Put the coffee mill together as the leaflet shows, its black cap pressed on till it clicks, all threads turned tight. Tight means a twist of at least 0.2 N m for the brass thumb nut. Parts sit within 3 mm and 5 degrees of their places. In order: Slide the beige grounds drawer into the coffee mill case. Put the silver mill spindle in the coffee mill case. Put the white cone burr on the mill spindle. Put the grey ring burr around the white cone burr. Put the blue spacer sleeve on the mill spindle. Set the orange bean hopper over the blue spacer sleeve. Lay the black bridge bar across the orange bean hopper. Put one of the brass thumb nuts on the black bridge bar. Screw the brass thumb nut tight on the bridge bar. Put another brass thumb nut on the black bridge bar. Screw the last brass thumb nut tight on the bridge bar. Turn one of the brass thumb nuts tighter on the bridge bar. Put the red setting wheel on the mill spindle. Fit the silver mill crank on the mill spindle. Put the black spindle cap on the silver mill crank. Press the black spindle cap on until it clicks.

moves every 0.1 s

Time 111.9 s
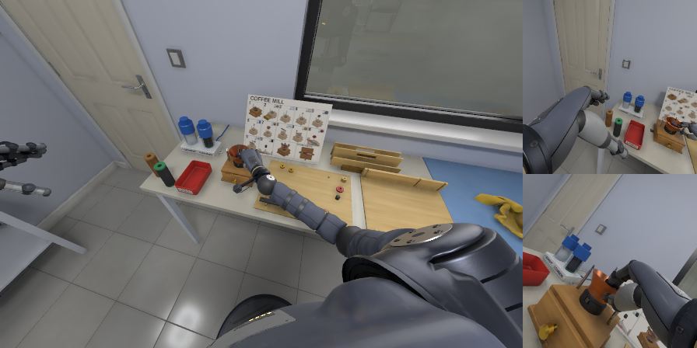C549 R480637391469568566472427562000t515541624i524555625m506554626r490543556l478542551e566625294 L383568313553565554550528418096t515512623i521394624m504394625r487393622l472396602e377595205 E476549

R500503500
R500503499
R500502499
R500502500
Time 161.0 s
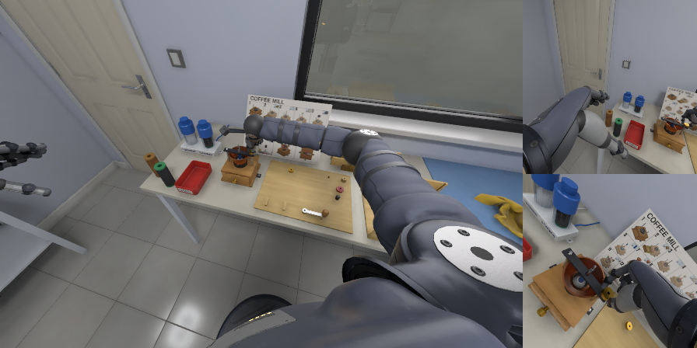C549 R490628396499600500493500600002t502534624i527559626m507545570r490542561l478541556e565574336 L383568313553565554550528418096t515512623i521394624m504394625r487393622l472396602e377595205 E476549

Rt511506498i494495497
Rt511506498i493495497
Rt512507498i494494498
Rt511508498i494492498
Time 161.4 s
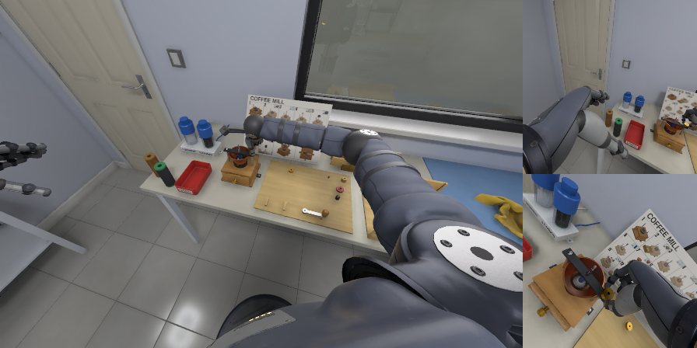C549 R490628396499600500493500600009t509530625i520563626m507545570r490542561l478541556e565574336 L383568313553565554550528418096t515512623i521394624m504394625r487393622l472396602e377595205 E476549

Rt510510497
hold
Rt502498499i498502499
Rt501495500i499504500
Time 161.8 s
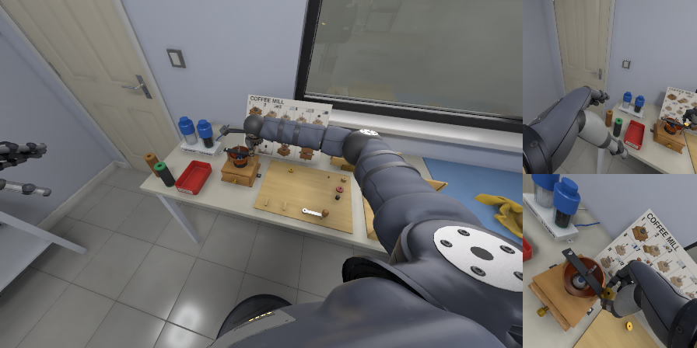C549 R490628396499600500493500600012t514529624i515566626m507545570r490542561l478541556e565574336 L383568313553565554550528418096t515512623i521394624m504394625r487393622l472396602e377595205 E476549

Rt499496500i501504500
Rt493498500i506502500
Rt488503500i512498500
Rt486506500i514494500
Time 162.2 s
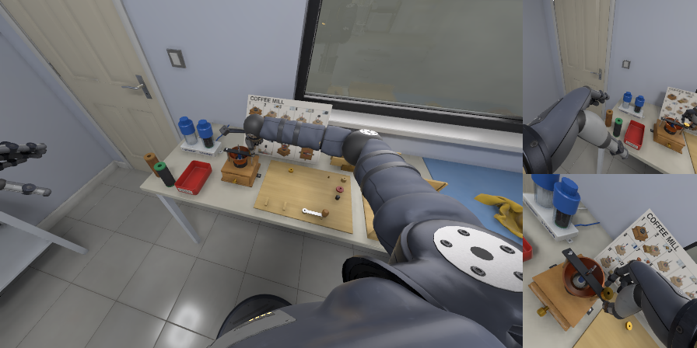C549 R490628396499600500493500600014t506527624i524567626m507545570r490542561l478541556e565574337 L383568313553565554550528418096t515512623i521394624m504394625r487393622l472396602e377595205 E476549

Rt490508500i510492500
Rt497509500i502492499
Rt505510500i496490498
Rt509511499i494490497
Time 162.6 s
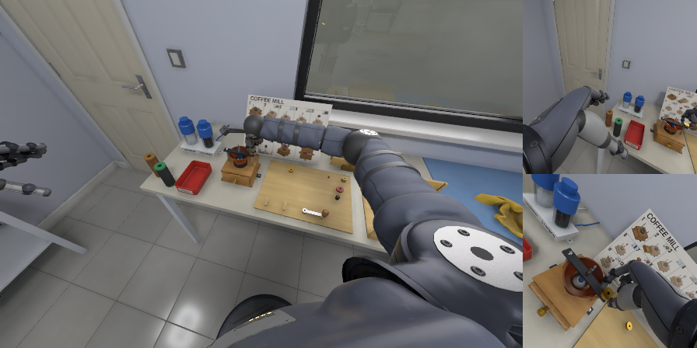C549 R490628396499600500493500600001t501535625i529558625m507545570r490542561l478541556e565574337 L383568313553565554550528418096t515512623i521394624m504394625r487393622l472396602e377595205 E476549

Rt509506499i495493498
Rt509505499
Rt509505499i495494498
Rt510506499
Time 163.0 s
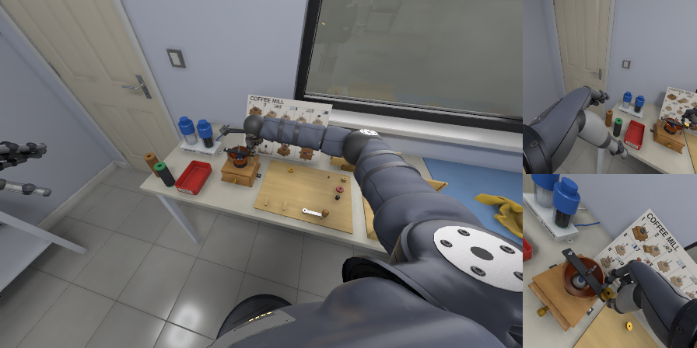C549 R490628396499600500493500600004t503533624i526560626m507545570r490542561l478541556e565574336 L383568313553565554550528418096t515512623i521394624m504394625r487393622l472396602e377595205 E476549

Rt511506498i494494497
Rt512507498i494494497
Rt512508498i494493497
Rt511509497i495492497
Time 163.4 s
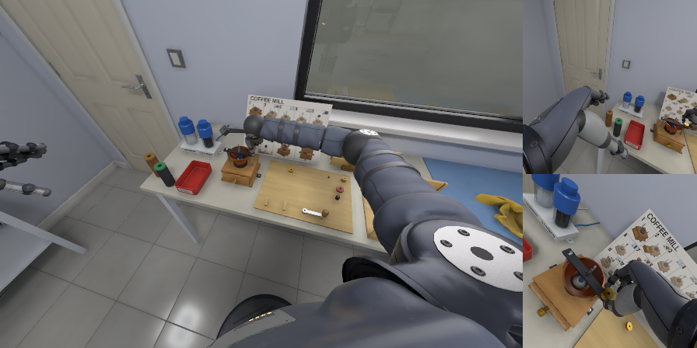C549 R490628396499600500493500600009t510530625i519564626m507545570r490542561l478541556e565574336 L383568313553565554550528418096t515512623i521394624m504394625r487393622l472396602e377595205 E476549

hold
Rt504499500i497501500
Rt502496500i499504500
Rt500496500i499504500
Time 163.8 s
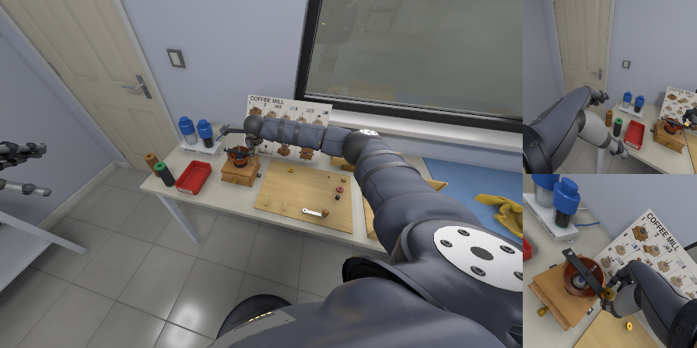C549 R490628396499600500493500600013t515527625i516567626m507545570r490542561l478541556e565574336 L383568313553565554550528418096t515512623i521394624m504394625r487393622l472396602e377595205 E476549

Rt496497500i504503500
R500500500t490501500i510499500
Rt486505500i514495500
Rt487507500i512493500
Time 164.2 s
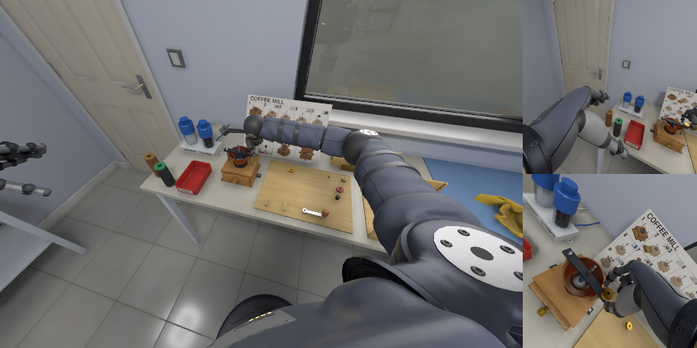C549 R490628396499600500493500600012t503528625i527566626m507545570r490542561l478541556e565574336 L383568313553565554550528418096t515512623i521394624m504394625r487393622l472396602e377595205 E476549

Rt494508499i505492499
Rt502510499i498491498
Rt508511499i494489497
Rt510507500i495492498
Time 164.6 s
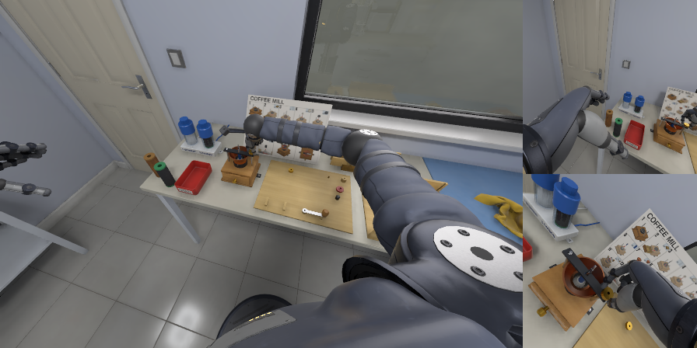C549 R490628396499600500493500600001t501535624i528558625m507545570r490542561l478541556e565574337 L383568313553565554550528418096t515512623i521394624m504394625r487393622l472396602e377595205 E476549

Ri496494499
Rt509506499i496494498
Rt510506499i495494498
Ri494494497
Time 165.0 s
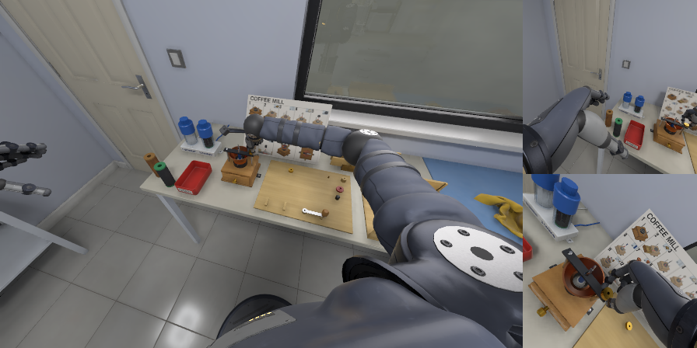C549 R490628396499600500493500600003t503534625i526560626m507545570r490542561l478541556e565574337 L383568313553565554550528418096t515512623i521394624m504394625r487393622l472396602e377595205 E476549

Rt511506498i493494497
Rt512507498i494494497
Rt512508497i495492497
Rt510510497i496491497
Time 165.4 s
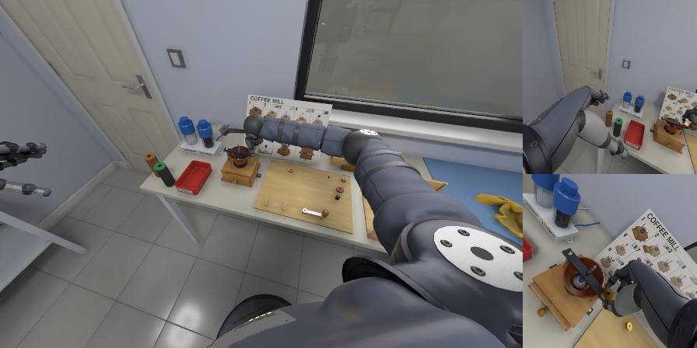C549 R490628396499600500493500600010t511530625i518564626m507545570r490542561l478541556e565574336 L383568313553565554550528418096t515512623i521394624m504394625r487393622l472396602e377595205 E476549

Rt505500500i496501500
Rt503497500i498503500
Rt501496500i499505500
Rt498497500i502503500
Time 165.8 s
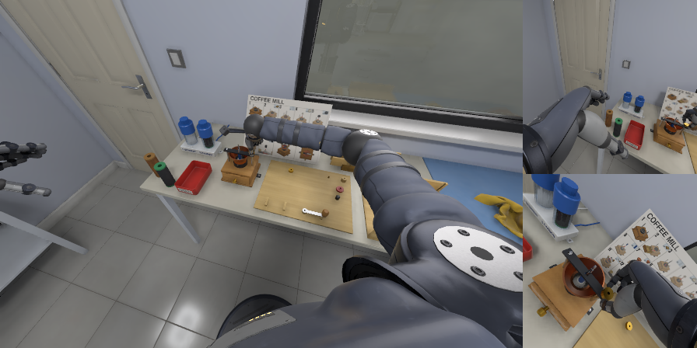C549 R490628396499600500493500600015t515526625i515568626m507545570r490542561l478541556e565574337 L383568313553565554550528418096t515512623i521394624m504394625r487393622l472396602e377595205 E476549

Rt492499500i508501500
Rt487503500i513496500
Rt486507500i514493500
Rt491508499i508492499
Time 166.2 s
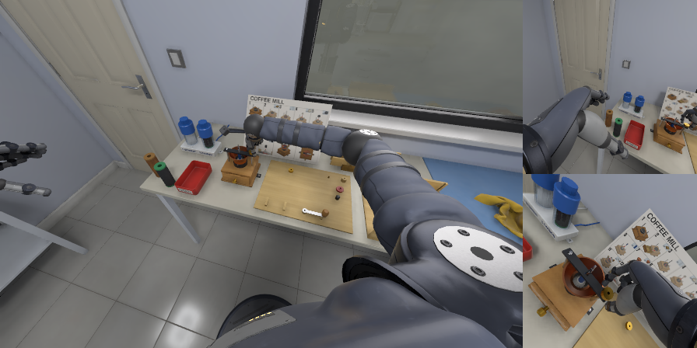C549 R490628396499600500493500600010t500529625i530564626m507545570r490542561l478541556e565574336 L383568313553565554550528418096t515512623i521394624m504394625r487393622l472396602e377595205 E476549

Rt500509499i501492499
Rt506511499i495490498
Rt509510499i494490498
R500500500t509506500i495493498
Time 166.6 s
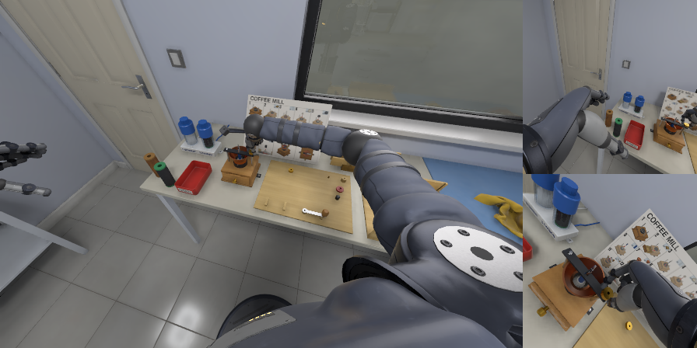C549 R490628396499600500493500600001t501535624i528558626m507545570r490542561l478541556e565574337 L383568313553565554550528418096t515512623i521394624m504394625r487393622l472396602e377595205 E476549

Ri496494498
Rt509505499i495494497
Rt510506498i494495497
Rt512506498i494495497
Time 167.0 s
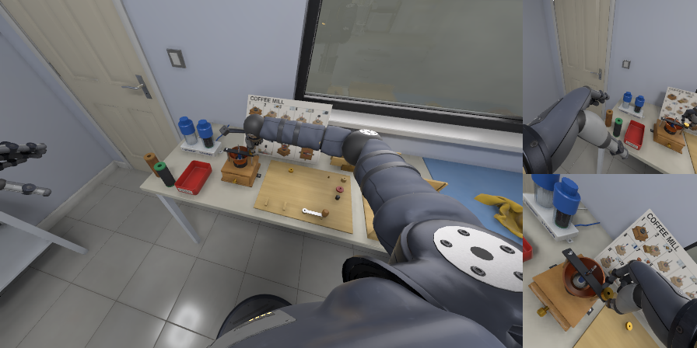C549 R490628396499600500493500600005t504533624i524561625m507545570r490542561l478541556e565574336 L383568313553565554550528418096t515512623i521394624m504394625r487393622l472396602e377595205 E476549

Rt512507498i494494497
Rt512508498i495493498
Ri495491497
Rt509510497
